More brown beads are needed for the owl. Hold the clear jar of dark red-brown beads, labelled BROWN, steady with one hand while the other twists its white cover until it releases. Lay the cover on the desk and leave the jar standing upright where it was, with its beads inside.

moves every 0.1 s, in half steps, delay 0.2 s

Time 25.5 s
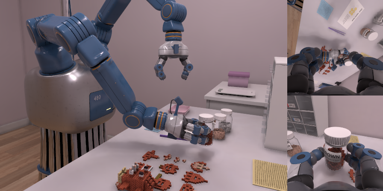C513 R543568436598516486486500401043t500468615i515534617m485534617e448494435 L527530468502599488600499505059t500542616i515460617m485460617e484442530

R445502581499484498500e482498488 L499532483510532498500
R449500575500484500500e491498493 L499532487511530500500e504542474
R456502566500486500500 L501532493511528500500e505538476
R466498553499490498500 L501526493506524500500e506528482
R473502539502492499500 L499528498504514500500
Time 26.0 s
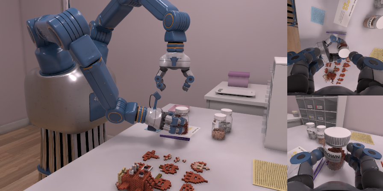C513 R528568456599516499499499400043t500468615i515534617m485534617e444492433 L527539463500600498597499474059t500542616i515460617m485460617e486453523

R481500527502494499500 L497522499
R489500515500496500500 L498518501
L500514500500500500500
L500510500
L500508500
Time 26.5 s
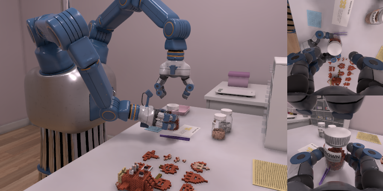C513 R524568463599516504504500400043t500468615i515534617m485534617e444493433 L527545463500600500595500468059t500542616i515460617m485460617e487458521

R500498500
hold
hold
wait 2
L498512501t500498500i500503500m500503500
L498524501t500495500i500505500m500505500
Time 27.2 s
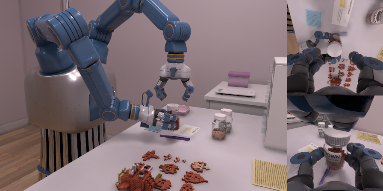C513 R524568463599516504504500400043t500468615i515534617m485534617e444492433 L527546463500600500595500468059t500542616i515460617m485460617e488458520

L497530499
L497530499t500495500i500505500m500505500
L497522499t500495500i500505500m500505500
L498514501i500505500m500505500
L498508501t500496500i500505500m500505500
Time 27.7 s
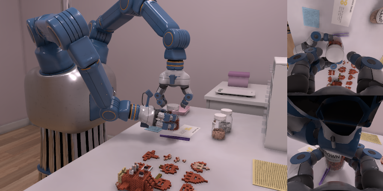C513 R524568463599516504504500400043t500468615i515534617m485534617e444492433 L527553463500600500595500468048t500536616i515465617m485465617e488462519

Lt500496500i500505500m500505500
Lt500496500i500505500m500505500
Lt500501500i500505500m500505500
Li500505500m500505500
Li500499500m500505500
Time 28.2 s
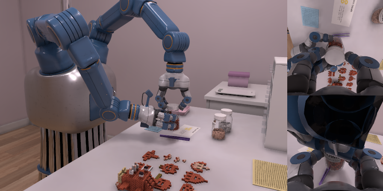C513 R524568463599516504504500400043t500468615i515534617m485534617e444492433 L527555463500600500595500468038t500532616i515471617m485471617e489463519

L500498500i500499500m500505500
L500496500500498500500i500501500m500501500
L500496500500484500500t500493498i500507498m500505498
L500498500500466500500t500488496i500511496m500509496
L500498500500446500500t500491497i500508497m500507496
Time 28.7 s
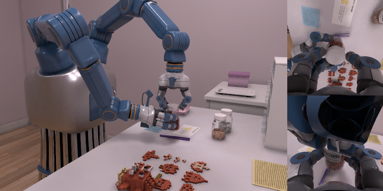C513 R524568463599516504504500400043t500468615i515534617m485534617e444492433 L527554463500600500596500473037t500534616i515473617m485475618e488463519

L500498500500426500500t500490497i498508497m500509496
L498498501499408498500t500489496i496509496m500510495e479498485
L498498501499398498500t500487495i493509496m500512495
L498498501500392500500t500486494i491511495m501513494
L500498500498390501500t500484493i490510495m501516492e478504483
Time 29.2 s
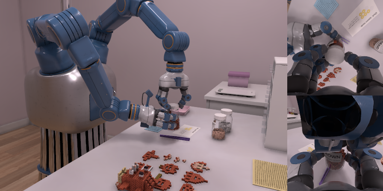C513 R524568463599516505505500400043t500469615i516534617m485534617e444492433 L527554463500600500594499535031t500530615i521477616m485475617e485463517

L500498500498390501500i489511495m501517492
L498498501500392500500t500485493i490510495m504514493
L498498501500392500500i491511494
L500498500500392500500t500484492i492512494m507514493
L500498500500392500500i491512494e479512485
